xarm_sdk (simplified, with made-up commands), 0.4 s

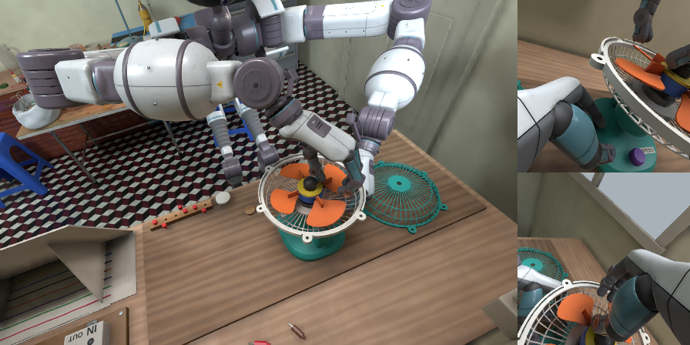R 841 38 1022, 8 6 -99, 82 56 10, 34, tips 24 33 153, 34 87 155, 9 87 155. L 795 69 859, -9 -80 -60, -99 1 14, 19, tips 21 -30 153, 22 -85 155, 9 -54 93. Base. Camera 1143 -180 1454, -67 14 -73, 35 93 -13
right.set_servo_cartesian([840.8, 37.6, 1021.7, 174.0, -0.3, 124.4])
right.set_gripper_position(239)
right.move_thumb(23.7, 33.2, 152.5)
right.move_index(33.6, 87.0, 154.7)
right.move_middle(9.0, 87.3, 154.7)
left.set_servo_cartesian([794.8, 68.6, 859.3, 166.4, -52.1, -79.7])
left.set_gripper_position(135)
left.move_thumb(21.4, -30.2, 153.4)
left.move_index(22.4, -84.9, 155.4)
left.move_middle(8.9, -53.9, 92.8)
base.move(0.0, 0.0, 0.0)

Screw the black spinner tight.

right.set_servo_cartesian([862.0, 30.0, 1019.2, 174.0, -0.4, 124.5])
right.set_gripper_position(267)
right.move_thumb(18.6, 29.0, 153.6)
right.move_middle(8.9, 87.0, 154.6)
left.set_servo_cartesian([796.0, 69.4, 845.6, 164.1, -51.0, -77.7])
left.set_gripper_position(203)
left.move_thumb(21.6, -30.1, 153.1)
left.move_index(16.5, -103.6, 155.8)
left.move_middle(8.0, -53.9, 92.1)
base.move(0.0, 0.1, 0.0)
